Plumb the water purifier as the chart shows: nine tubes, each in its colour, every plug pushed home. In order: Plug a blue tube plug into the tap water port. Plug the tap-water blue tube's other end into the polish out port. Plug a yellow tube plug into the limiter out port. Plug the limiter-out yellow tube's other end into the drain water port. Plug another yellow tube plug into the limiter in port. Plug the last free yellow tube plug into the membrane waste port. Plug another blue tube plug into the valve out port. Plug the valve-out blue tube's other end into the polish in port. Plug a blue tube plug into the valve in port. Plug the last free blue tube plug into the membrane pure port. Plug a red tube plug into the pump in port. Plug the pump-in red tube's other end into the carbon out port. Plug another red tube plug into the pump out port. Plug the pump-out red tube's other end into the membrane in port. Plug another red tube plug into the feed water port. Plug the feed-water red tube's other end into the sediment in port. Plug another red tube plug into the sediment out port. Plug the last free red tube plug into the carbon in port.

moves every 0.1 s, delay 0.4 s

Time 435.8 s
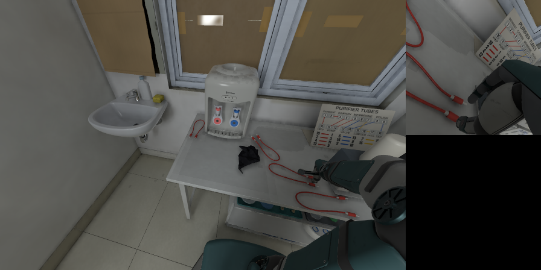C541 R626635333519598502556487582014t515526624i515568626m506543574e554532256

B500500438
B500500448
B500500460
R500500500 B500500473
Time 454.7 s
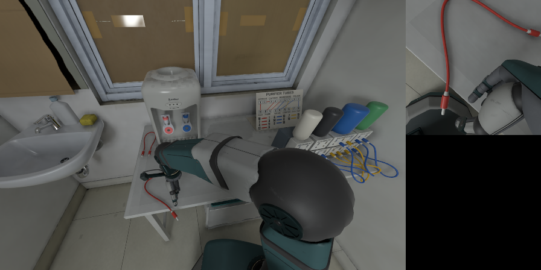C541 R473640311520575437483566573016t516525624i515569625m507543574e528537270

R496505501496464502500
R496506501496464502500
R497505501496463502500
R497505500495463501500
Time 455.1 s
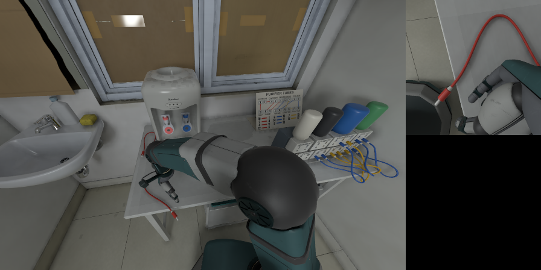C541 R472640312547573451450568554016t516525624i515569625m507543574e523540273

R497505500495463502500
R498505500495463502500
R499505500496468502500
R499504500496475501500
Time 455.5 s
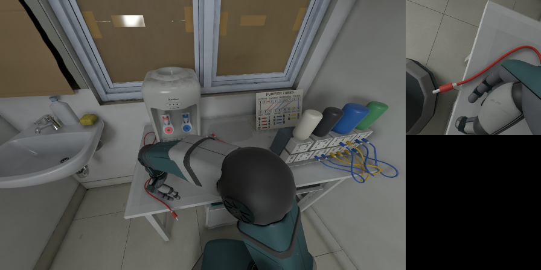C541 R471642313567572482428569510016t516525624i515569625m507543574e518542275

R500502500498484501500
R500501500499493501500
R501500500
hold
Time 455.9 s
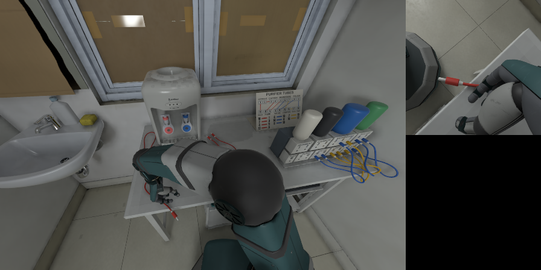C541 R469645315567574512432566469016t516525624i515569625m507543574e516543275

hold
hold
hold
Rt499495501i500506501m499501505
Rt499483502i500516502m498507525
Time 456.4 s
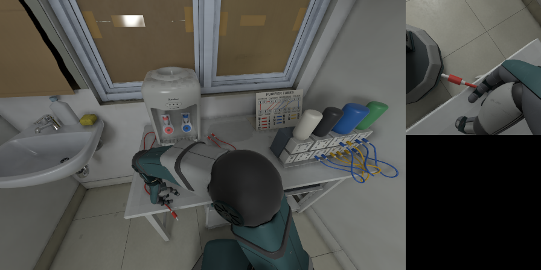C541 R469645315565574518435566462016t516525624i515569625m507543574e515543275

Rt500472501i503529500m497532545
Rt501471499i505529498m495556543
Rt501478497i505520497m499553524
Rt500489497m502529505
Rm502513499
hold
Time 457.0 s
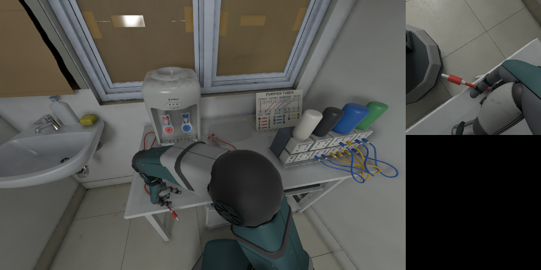C541 R469645315565574518435566462044t515509626i516586627m504551602e515543275

hold
hold
hold
hold
